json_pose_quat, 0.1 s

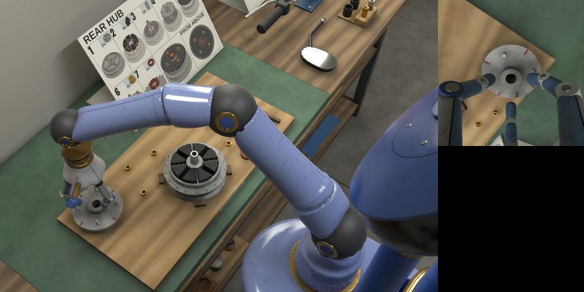R 567 226 98, 0 0 -100, 100 7 0, 54, tips 0 -35 146, 30 18 147, -30 17 146. Camera -63 538 1157, 37 -46 -80, -77 -63 0
{"arm": {"position": [0.567, 0.226, 0.098], "rotation": [0.002, -0.680, -0.733, 0.000], "gripper": 0.054, "thumb": [0.000, -0.035, 0.146], "index": [0.030, 0.018, 0.147], "middle": [-0.030, 0.017, 0.146]}}

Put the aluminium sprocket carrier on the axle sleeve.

{"arm": {"position": [0.567, 0.225, 0.090], "middle": [-0.030, 0.018, 0.146]}}
